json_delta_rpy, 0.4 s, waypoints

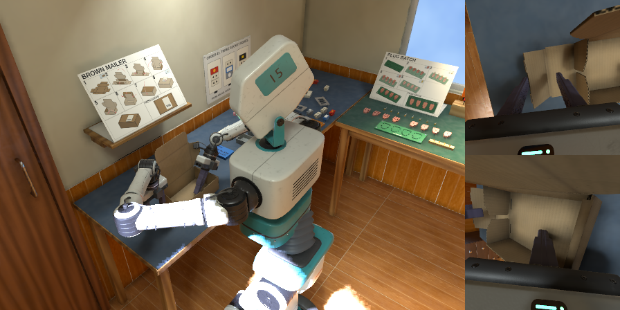R 484 -40 16, 0 61 -79, 1 -79 -61, 0. L 493 196 64, 9 -5 -99, 1 -100 6, 63. Base. Camera -482 881 1167, 51 -63 -58, -79 -61 -4

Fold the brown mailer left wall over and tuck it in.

{"right": {"position": {"x": -3.5, "y": -4.2, "z": -23.3}, "rotation": {"roll": -2.2, "pitch": 0.8, "yaw": 0.0}}, "left": {"position": {"x": 1.3, "y": 24.2, "z": -28.2}, "rotation": {"roll": -1.1, "pitch": 0.2, "yaw": -0.1}}, "base": {"forward": 0.2, "left": 0.0, "turn_left": 0.0}}
